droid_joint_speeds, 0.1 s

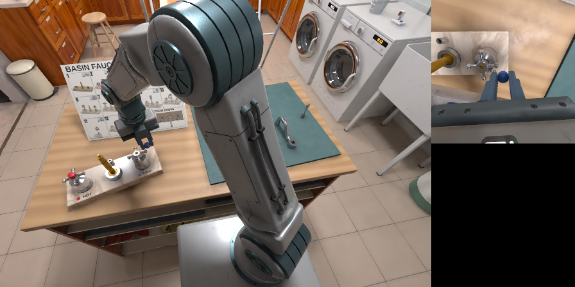R joints -37 22 2 109 -1 49 19, 428 288 143, 0 0 -100, 33 -94 0, 19. Torso joints 539. Base. Camera -4 136 681, 58 -11 -80, -19 -98 0

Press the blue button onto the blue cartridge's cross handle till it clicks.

[-0.06, 0.15, 0.08, -0.10, -0.01, -0.06, 0.00, 1.00, 0.000, 0.000, 0.000, 0.00]
